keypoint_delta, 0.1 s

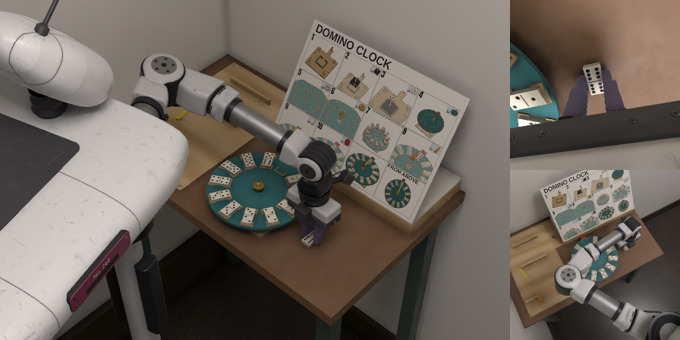R 103 1407 1216, 0 100 0, 71 0 -70, 21. Base. Camera 1422, -1 70 71, 100 2 0

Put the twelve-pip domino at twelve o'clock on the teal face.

R497468508515500486486500516 B500500500
